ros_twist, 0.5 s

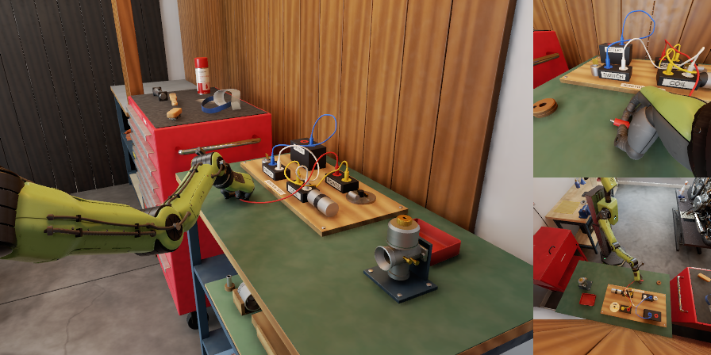R 730 -474 -5, 51 16 -85, 31 -95 0, 0, tips 18 37 105, 19 59 107, 6 43 64, -10 41 57. Base. Camera -402 -501 518, 92 -6 -38, -7 -100 -3

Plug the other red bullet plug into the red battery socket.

twist: {linear: {x: 0.002, y: -0.001, z: 0.060}, angular: {x: -0.06, y: -0.03, z: 0.04}}
gripper: {position: 0.000}
thumb: {thumb_x: 0.000, thumb_y: 0.000, thumb_z: 0.000}
index: {index_x: 0.000, index_y: 0.000, index_z: 0.000}
middle: {middle_x: 0.000, middle_y: 0.002, middle_z: -0.001}
ring: {ring_x: 0.000, ring_y: 0.002, ring_z: -0.001}
cmd_vel: {linear: {x: 0.000, y: 0.000}, angular: {z: 0.000}}
